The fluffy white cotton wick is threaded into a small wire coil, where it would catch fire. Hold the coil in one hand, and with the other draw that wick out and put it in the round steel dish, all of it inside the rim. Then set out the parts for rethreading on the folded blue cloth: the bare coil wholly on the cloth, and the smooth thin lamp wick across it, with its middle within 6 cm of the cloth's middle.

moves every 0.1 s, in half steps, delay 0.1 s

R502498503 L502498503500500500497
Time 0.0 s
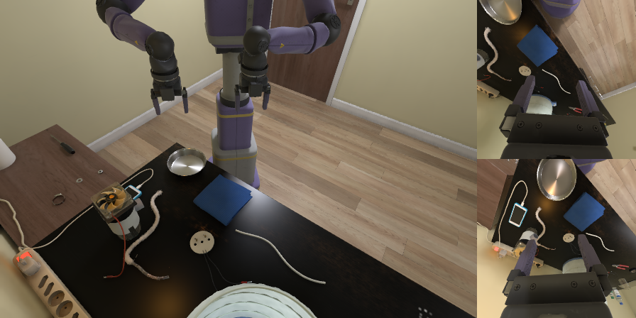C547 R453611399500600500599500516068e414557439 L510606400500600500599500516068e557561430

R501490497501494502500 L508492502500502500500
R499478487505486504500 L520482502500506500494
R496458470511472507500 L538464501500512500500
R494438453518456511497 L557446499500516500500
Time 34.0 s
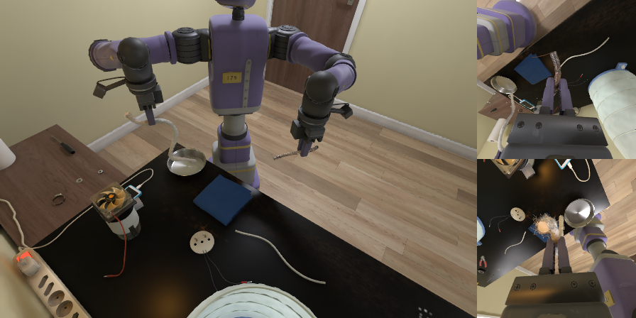C547 R442608384500600500464500593004e406581423 L542614365500600500525500403008e569580413

R503464501e505468493 L502464503e489472497
R503466501e505472493 L500466504e486474496
R502472503e504472495 L500474504e489476497
R502480503e502478496 L502480503500500500500e489482497
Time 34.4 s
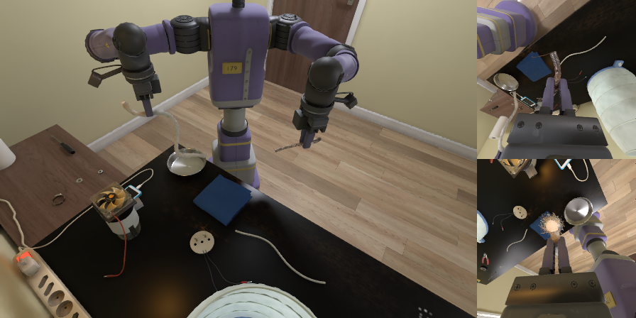C547 R442601384500600500464500593004e407574423 L542607365500600500525500403008e568574413

R502488503500500500500 L502488503e492492498
Le490504494
hold
hold
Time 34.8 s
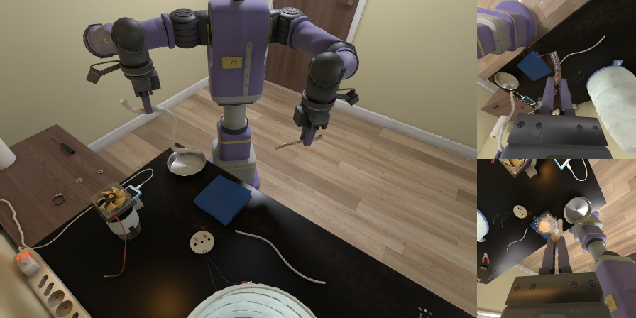C547 R442600384500600500464499593004e407571423 L542605364500600500525500403008e567573413

hold
hold
hold
hold
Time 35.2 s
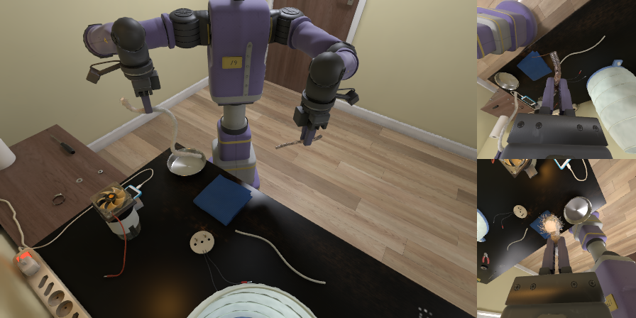C547 R442599384500600500464499593004e407571423 L542605364500600500525500403008e567573413

hold
hold
hold
hold
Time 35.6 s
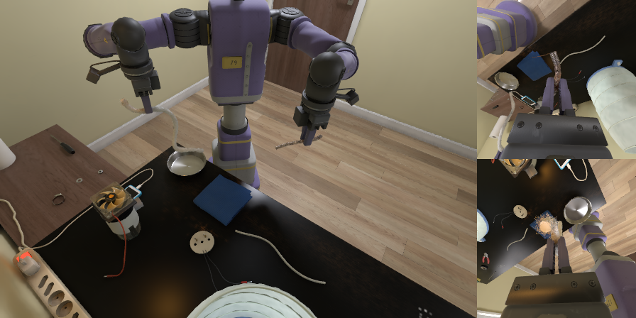C547 R442599384500600500464499593004e407571423 L542605364500600500525500403008e567573413

hold
hold
hold
hold
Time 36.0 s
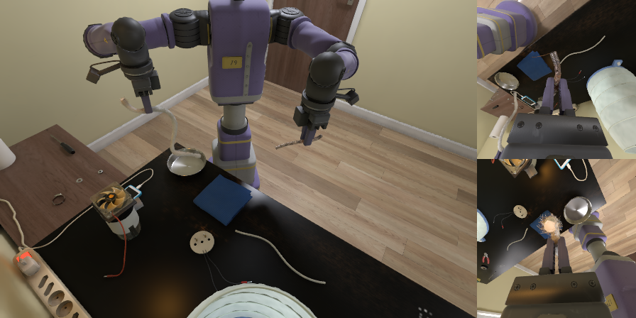C547 R442599384500600500464499593004e407571423 L542605364500600500525500403008e567573413

hold
hold
hold
hold
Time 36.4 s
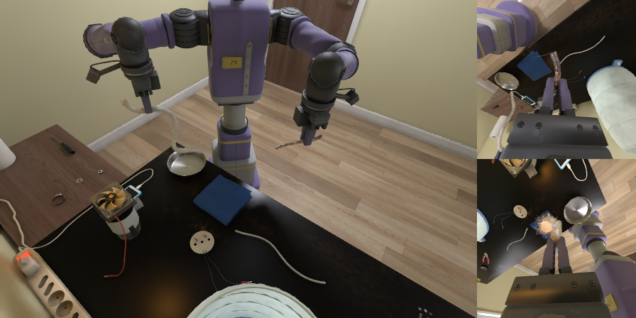C547 R442599384500600500464499593004e407571423 L542605364500600500525500403008e567573413

hold
hold
hold
hold
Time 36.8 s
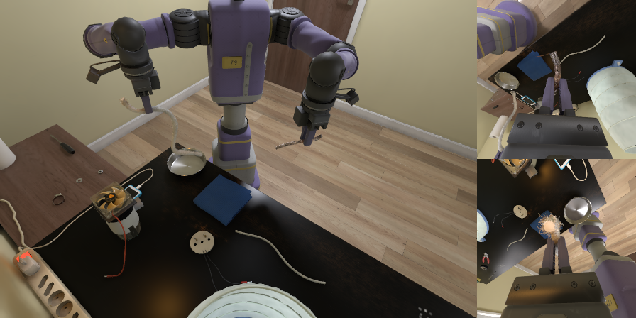C547 R442599384500600500464499593004e407571423 L542605364500600500525500403008e567573413

hold
hold
hold
hold
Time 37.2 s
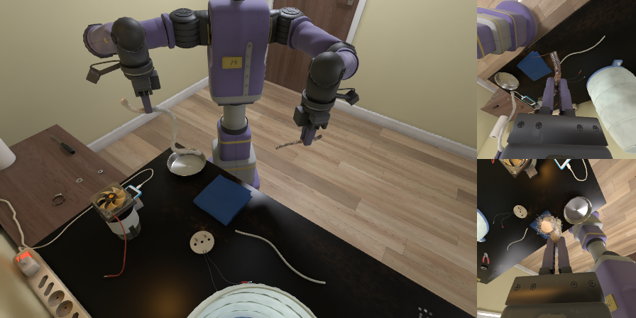C547 R442599384500600500464499593004e407571423 L542605364500600500525500403008e567573413

hold
hold
hold
hold
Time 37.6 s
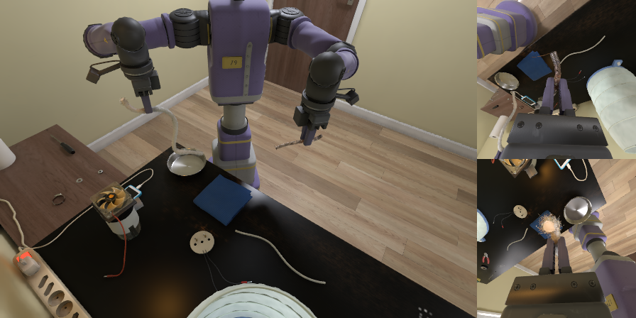C547 R442599384500600500464499593004e407571423 L542605364500600500525500403008e567573413

hold
hold
hold
hold
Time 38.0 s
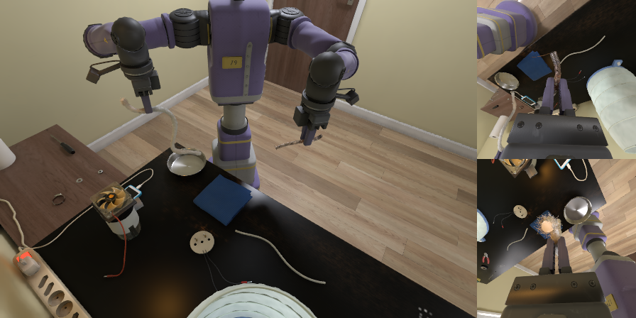C547 R442599384500600500464499593004e407571423 L542605364500600500525500403008e567573413

hold
hold
hold
hold
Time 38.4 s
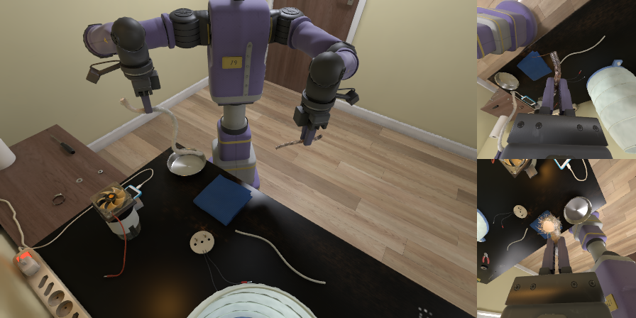C547 R442599384500600500464499593004e407571423 L542605364500600500525500403008e567573413

hold
hold
hold
hold
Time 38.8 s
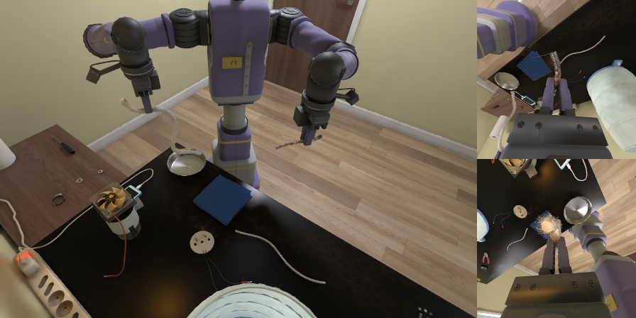C547 R442599384500600500464499593004e407571423 L542605364500600500525500403008e567573413

hold
hold
R500502507
R497506511500498500500
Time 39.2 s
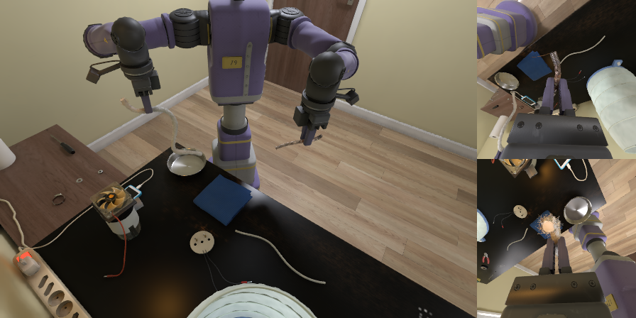C547 R442600384500600500464500593004e407571423 L542605364500600500525500403008e567573413

R494510517
R491514524500496500500
R486520531500494500500
R483526535500494500500
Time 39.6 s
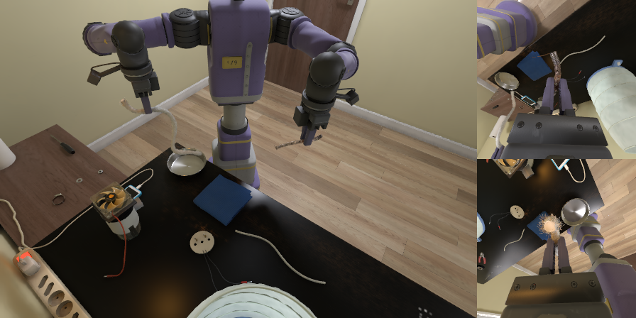C547 R440603388500600500461500592004e405571427 L542605364500600500525500403008e567573413

R480532542500494500500
R476536546500492500500
R475538552500492500500
R475540552500492500500
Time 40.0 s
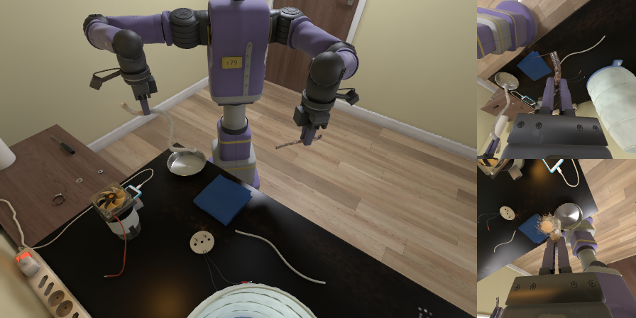C547 R435611396500600500456500590004e400570439 L542605365500600500525500403008e567573413

R475540549500492500500
R476538546500492500500
R478536543500494500500
R481534539500494500500
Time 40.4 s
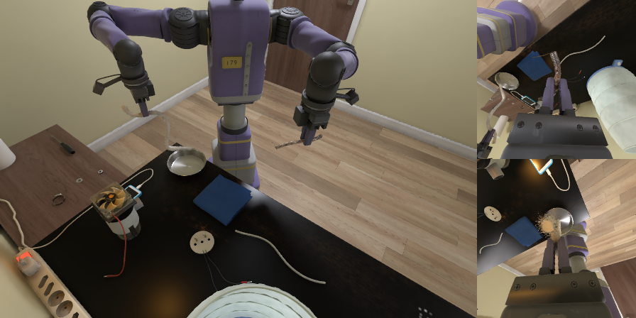C547 R429620406500600500451500587004e399566453 L542605365500600500525500403008e567573413

R484532532
R487530526500496500500
R490524519
R495520515
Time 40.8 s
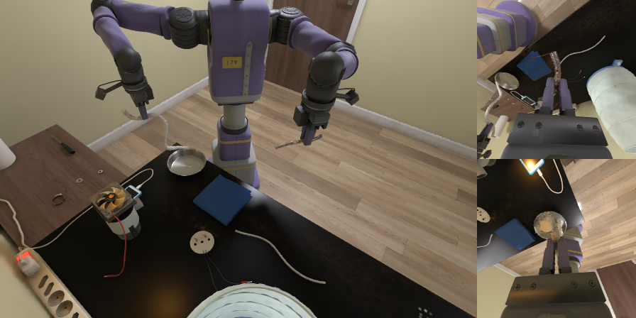C547 R425626412500600500448500586004e399563460 L542605365500600500525500403008e567573413

R499514510
R500510507
R500508504
R500504504
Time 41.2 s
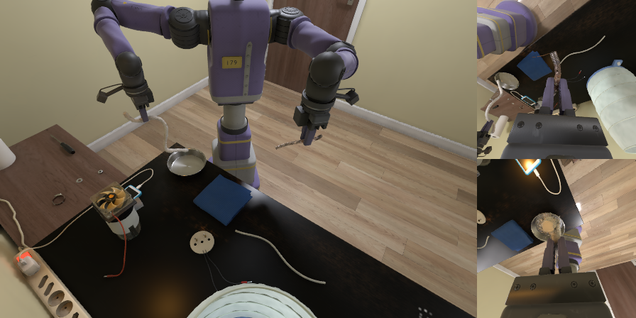C547 R424630414500600500448500585004e400563461 L542605365500600500525500403008e567573413

hold
hold
R501500502
hold
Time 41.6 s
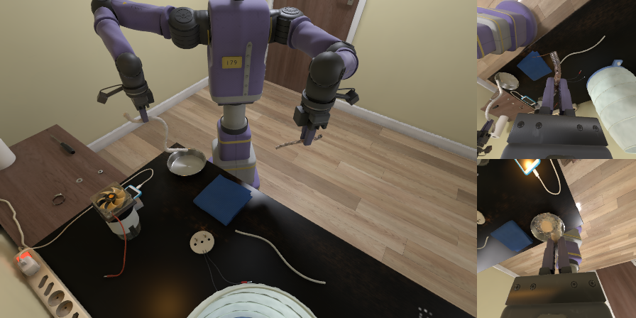C547 R424631414500600500448500585004e400563461 L542605365500600500525500403008e567573413

hold
hold
hold
hold
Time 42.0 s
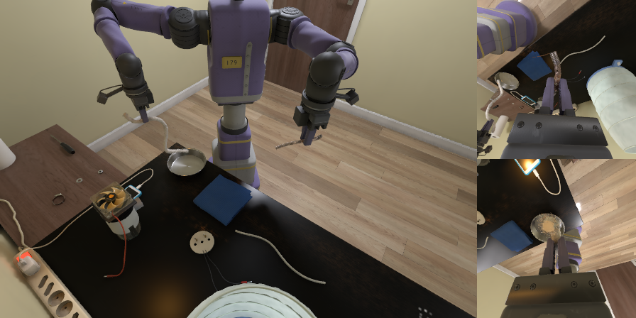C547 R424631414500600500448500585004e400563461 L542605365500600500525500403008e567573413

R505504504
R510514506
R518526508
R521536509
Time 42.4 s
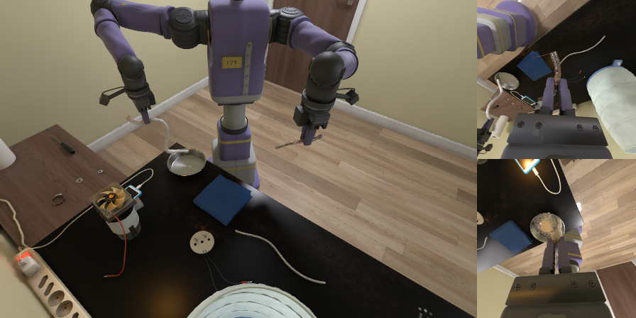C547 R425633414500600500448500586004e399563460 L542605365500600500525500403008e567573413

R524542509
R526544508
R527546510
R527544510500502500500
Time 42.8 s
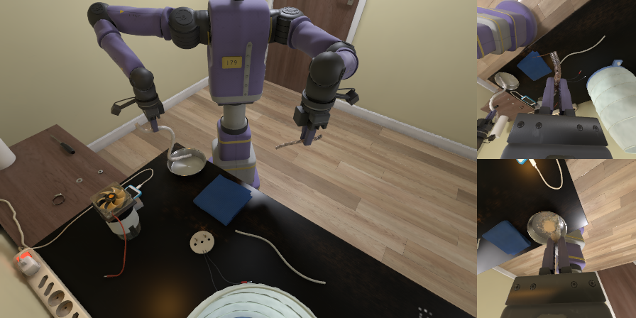C547 R430642416500600500448500585004e399566453 L542605364500600500525500403008e567573413

R528540512
R530538512
R532534516
R534530515500502500500
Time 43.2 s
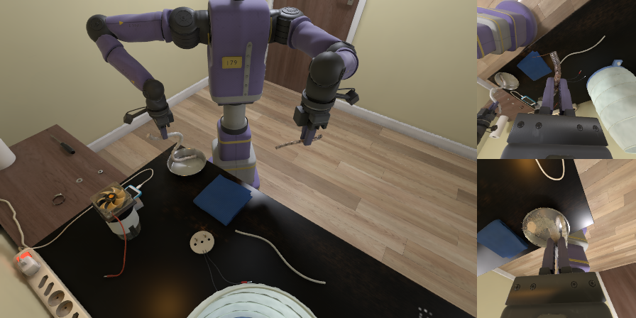C547 R437653418500600500449500586004e399572445 L542605365500600500525500403008e567573413

R533530513
R534534510
R533536509
R534538506
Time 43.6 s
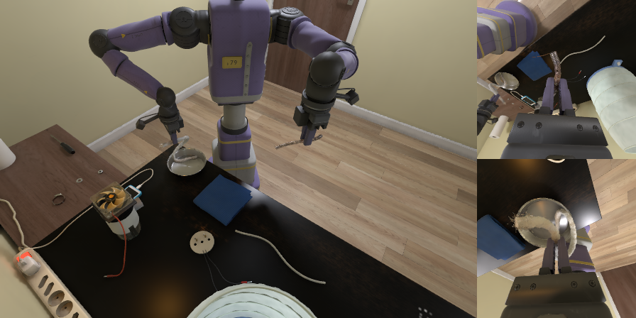C547 R443660420500600500450500586004e401579437 L542605365500600500525500403008e567573413

R533538504
R533538504
R530536504500502500500
R528532500e526530469
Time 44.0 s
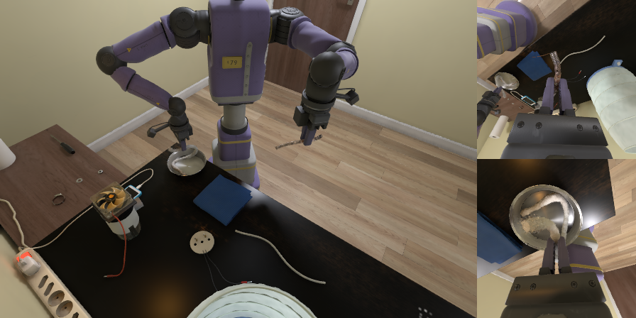C547 R451670421500600501450499587004e406588430 L542605364500600500525500403008e567573413

R524528493498504501500
R521526488498506501500
R515526489500506500500
R509526488500506500500
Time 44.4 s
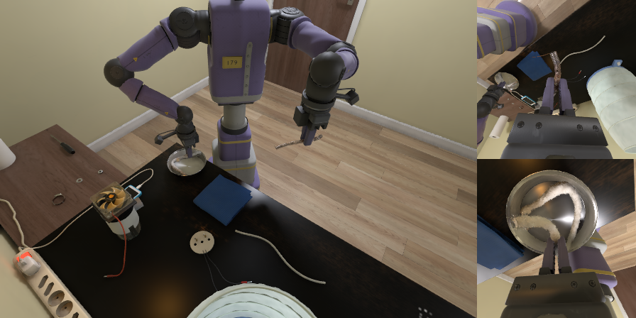C547 R455676419500600500452500588004e411594425 L542605364500600500525500403008e567573413

R505526485498508501500
R502526483498510501500
R502524483498512501500
R501522486500514500500
